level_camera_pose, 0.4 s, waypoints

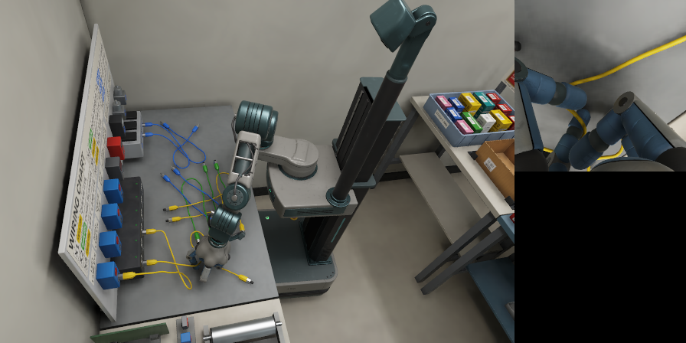R -62 1081 466, -21 97 -14, -17 -18 -97, 43, tips 0 -31 128, -24 0 98, 0 31 157, -32 0 157. Base. Camera 1916, 7 77 63, 100 -10 0
R484770367479597486483482403043t500500500i500500500m500500500r500500500 B500500500

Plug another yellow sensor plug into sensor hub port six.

R492770355479597486483482403042r501500500
